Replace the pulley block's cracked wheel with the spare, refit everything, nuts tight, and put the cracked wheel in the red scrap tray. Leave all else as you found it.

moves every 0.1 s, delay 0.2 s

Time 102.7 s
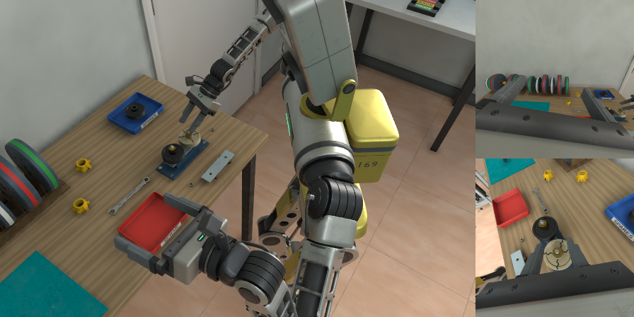C551 R453738478444570455438500578045e533666543 L457640334413507549549524583110e526705297

R501513500
R500510500
R500506500
R500502500
hold
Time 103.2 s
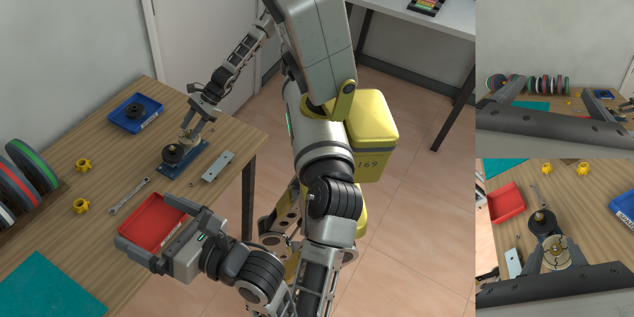C551 R453744478444570455437500578045e532669543 L457640334413507549549524583110e526705297

R500500500500500500460
R500500500500500500460
R500500500500500500460
R500500500500500500480
hold
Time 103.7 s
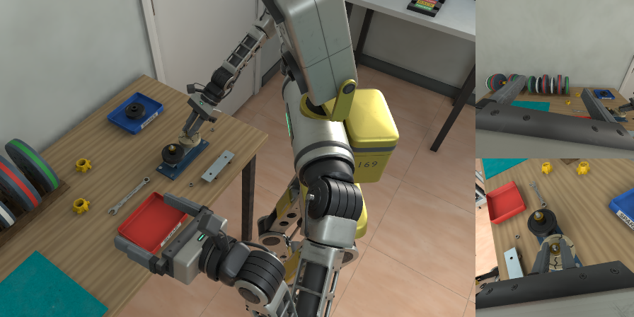C551 R453744478444570455437500578019e532669543 L457640334413507549549524583110e526705297

hold
R500492500
R500483500
R499477501500501500500
R497477505500503500500
R490489518500509500500
R481505533500517500500
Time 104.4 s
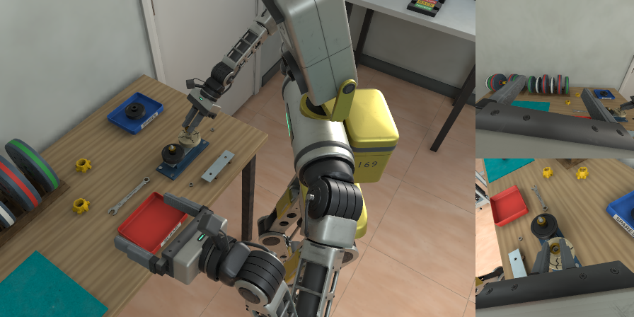C551 R453736478443570456439500579019e534665543 L457640334413507549549524583110e526705297

R478520538500520500500
R480530535500519501500
R485536529500515501500
R489537522500511500500
R493532514500508499500
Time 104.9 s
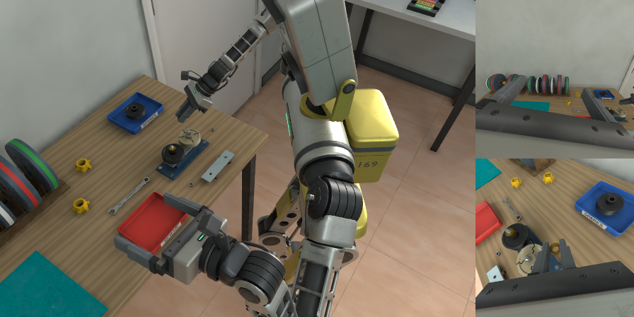C551 R444744495433569475465500594019e532670543 L457641334413507549549524583110e526705297

R495525506500504500500e497521497
R498520504500502500500e503522497
R501518504e505519497
R500513502500501500500e503515497
R499510500e502513497
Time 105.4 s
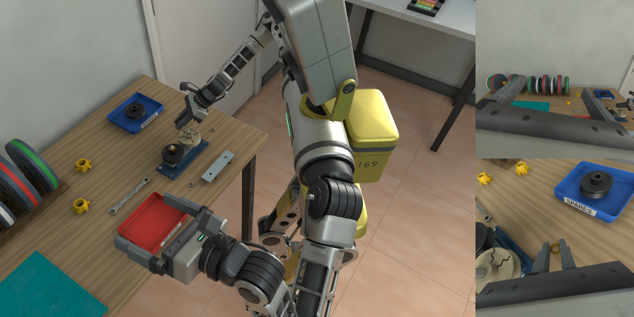C551 R441759501431570481474500597019e530681541 L457641334413507549549524583110e526705297

R500507500e501508498
hold
hold
R500500500500500500519
hold
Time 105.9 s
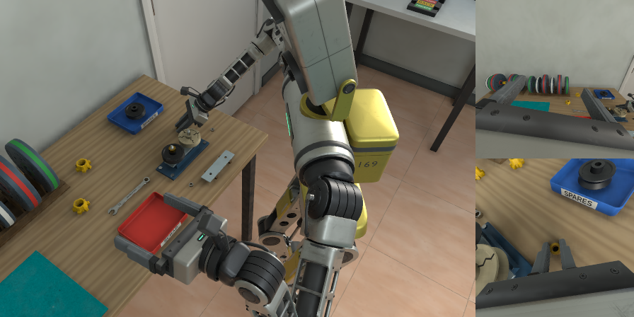C551 R441763501431570482475500597019e531685540 L457640334413507549549524583110e526705298

hold
hold
R500499500
R500492499
R500484499
R500475499
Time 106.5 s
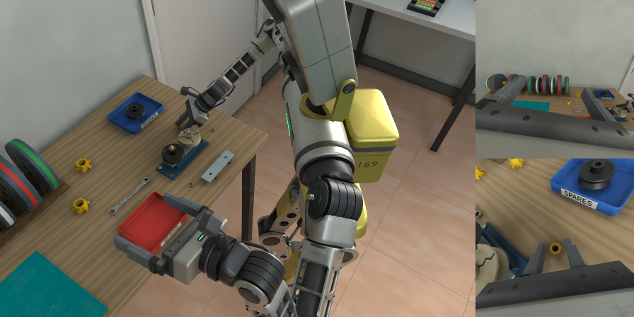C551 R441763501431570482475500597038e531684541 L457641334413507549549524583110e526705298

R501469497500498500500
R504464493500496500500
R507461487500493500506
R513463476500488500500
R518468466500483501509
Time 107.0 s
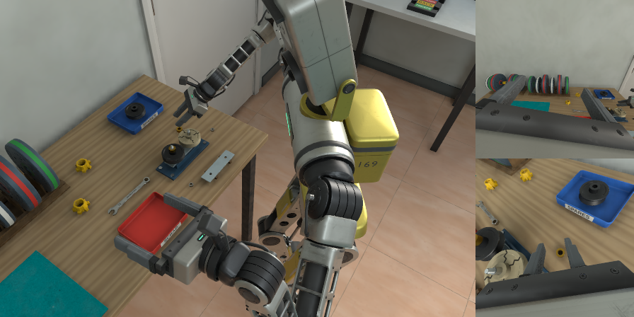C551 R442747498431570479471500596038e532669543 L457640334413507549549524583110e526705298

R520481462500480501500
R520495464500480500500
R515503473499485500500
R509506484499491500500
R504505492
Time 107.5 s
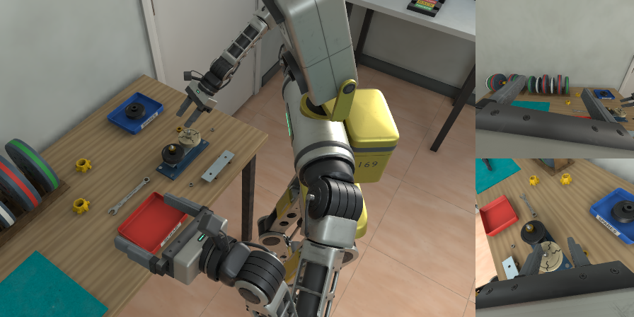C551 R451736481441569459442499582049e533663543 L457641334413507549549524583110e526705298

R501503497500499500500
hold
R500500501
hold
hold
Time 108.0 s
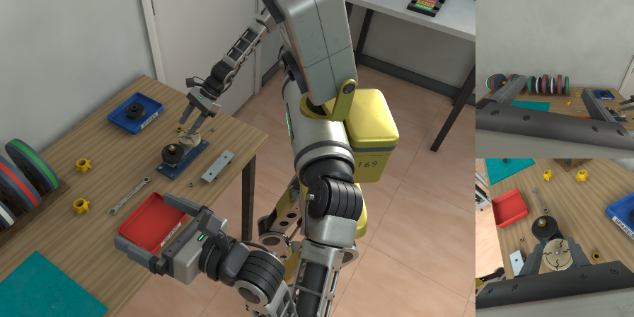C551 R453737478443569455438500578049e533664543 L457640334413507549549524583110e526705298

hold
R501507500
R501513500
R500515500
R500514500
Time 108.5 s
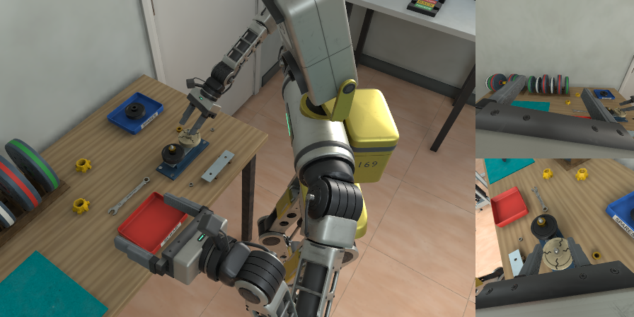C551 R453740478443569455438500578049e532667543 L457640334413507549549524583110e526705298

R501513500
R500511500
R500506500
hold
hold
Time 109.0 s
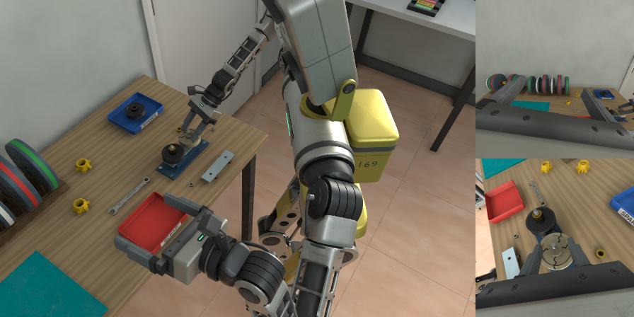C551 R453746478443569455438500578049e532672543 L457640334413507549549524583110e526705298

hold
R500500500500500500460
R500500500500500500460
R500500500500500500460
R500500500500500500476
hold
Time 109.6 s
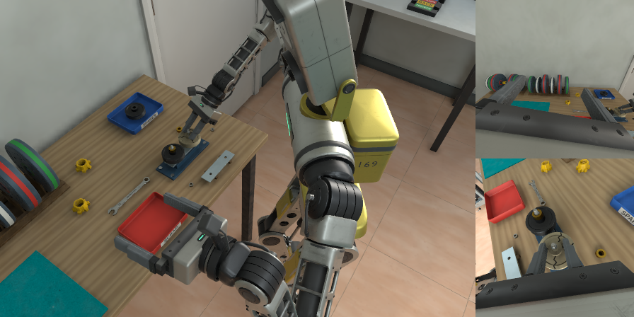C551 R454746478443569455438500578024e532672543 L457640334413507549549524583110e526705298

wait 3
R500491500
R500482500
R500476499
R500473500
R499472500e499469499
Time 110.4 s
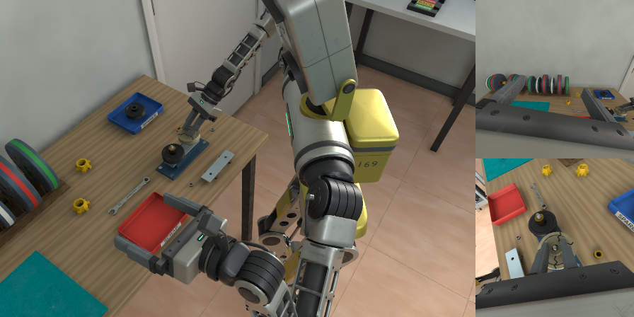C551 R454740478443569455438500578023e532666543 L457640334413507549549524583110e526705298

R499472498e498471497
R499474493500499500500
R496475486500498500500
R494484476500497500500
R492493470500496500500
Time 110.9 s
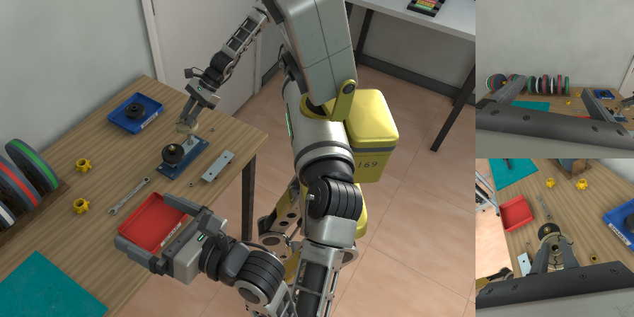C551 R453725475444569454437500577023e532655542 L457640334413507549549524583110e526705297

R490498467499496501500e492585493
R488501460499495501500e479580481
R487504452500494500500e466571470
R487508449500494500500e462558464
R488510449500494500500
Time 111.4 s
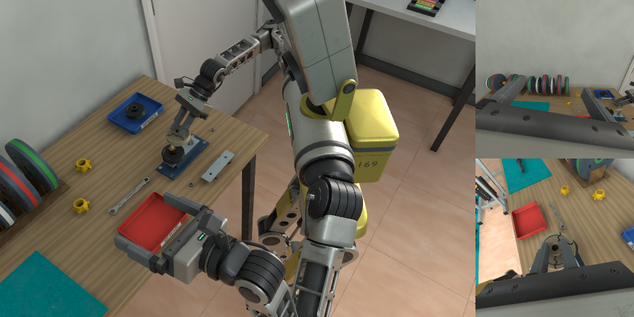C551 R447724454448569449430500572023e523695535 L457640334413507549549524583110e526705297

R488512450500494500500
R488513451500494500500
R488514452500495500500e471518464
R488516453500495500500e474513465
R488518453499495500500
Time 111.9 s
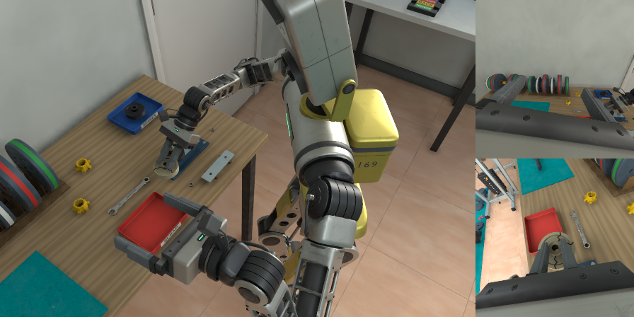C551 R440731427454569444423500563023e505714514 L457640334413507549549524584110e526705297

R488520455499495500500
R490520461500495501500
R492520469500496501500
R495517481499498500500
R497513490
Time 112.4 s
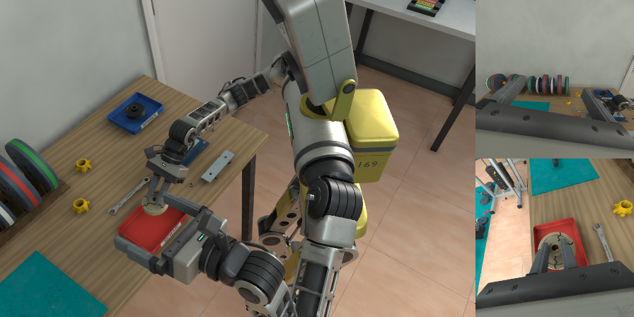C551 R434742404459569440417499556023e496719495 L457641334413507549549524584110e526705298

hold
hold
R500500500
R500500500
R500501500
R500506501
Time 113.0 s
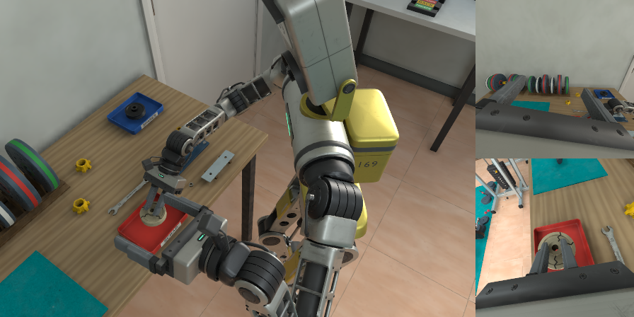C551 R433745401460569440417500555023e496721493 L457641334413507549549524583110e526705298

R500512501500499500500
R500515500
R500516500
R501513499
R501509500
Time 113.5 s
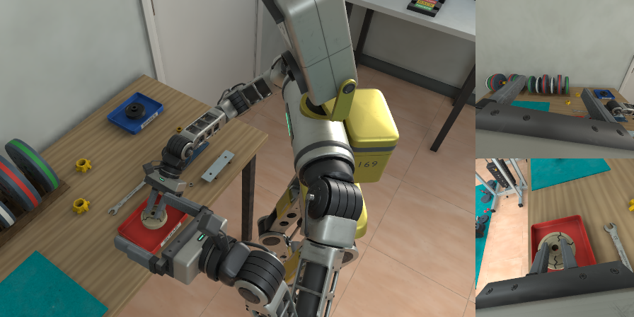C551 R433752401460569439416500555023e497722493 L457641334413507549549524583110e526705298

R500506500
R500506500
hold
hold
hold
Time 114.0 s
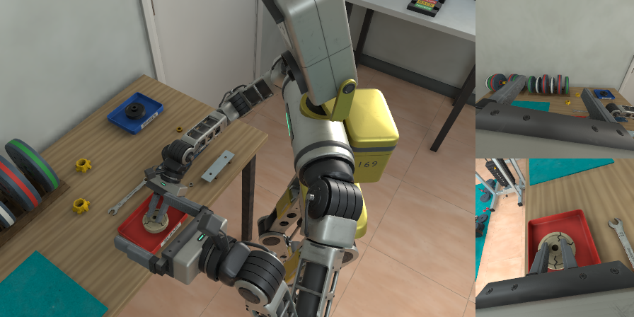C551 R434755401460569439416500555023e498723492 L457641334413507549549524583110e526705298

R499500501500500500521
hold
hold
hold
R500498500
R500490500
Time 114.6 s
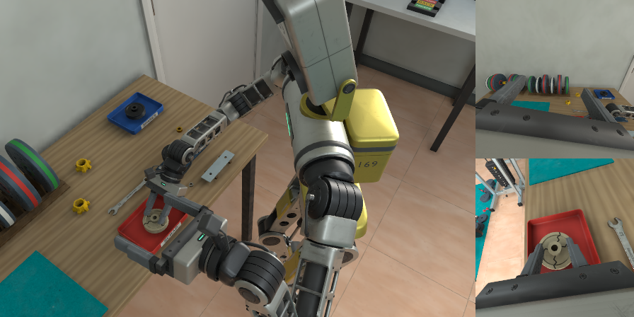C551 R433755401460569439416500555044e498723492 L457640334413507549549524583110e526705298

R499482502500501500500
R497479512500503500500
R493479524500504500500
R488481537500506500500
R485485546500508500500
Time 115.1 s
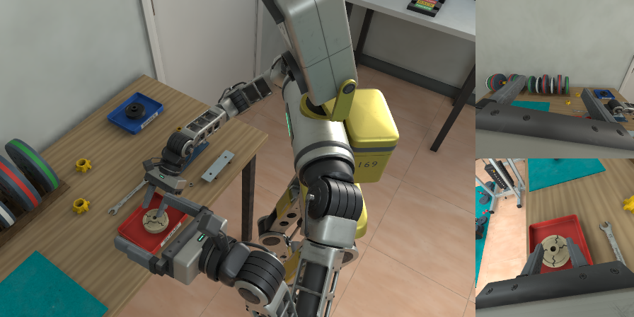C551 R432746407458569441418500558044e497720496 L457641334413507549549524583110e526705298

R485490550500509500500
R484492551499509500500
R484494551499509500500
R484495552500509500503
R484497552500509500500
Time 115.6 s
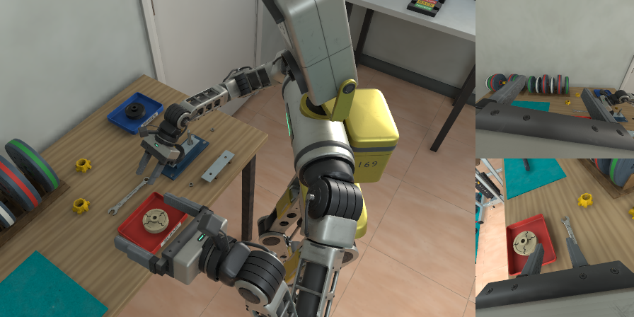C551 R423741434449568448429500570044e503714512 L457640334413507549549524583110e526705298

R483498552500509501500
R484498552500509501500
R484499552500509500500
R484500552500510500500
R484500552500510500500
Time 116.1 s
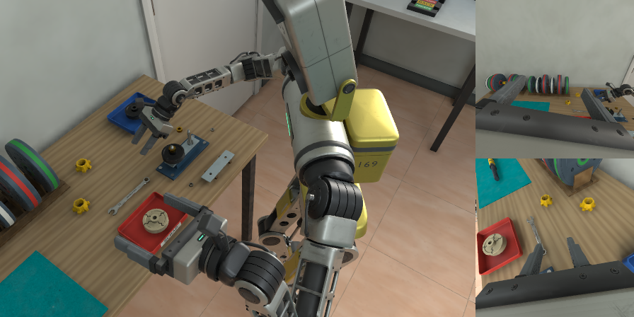C551 R414739462440568457442500581047e509707523 L457640334413507549549524583110e526705298

R485501552500509500500
R484502552500509501500
R484503552500509501500
R485504552500509500503
R484504552500509500500
